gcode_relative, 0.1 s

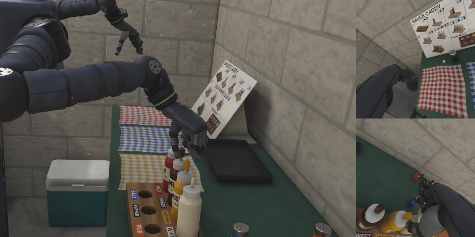R 380 -472 217, 2 -2 -100, 89 -46 3, 17, tips 15 24 125, 15 70 125, 6 43 74, -10 40 66, -21 39 60. L 430 375 303, 0 0 -100, -94 -34 0, 96, tips 15 12 123, 21 -106 124, 4 -106 125, -13 -107 122, -28 -104 102. Base. Camera 33 -1267 605, 35 88 -33, 94 -34 9

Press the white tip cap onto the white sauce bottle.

T1 G91 G1 X2.0 Y3.1 Z11.9 A0.3 B0.6 C1.4 S17.3
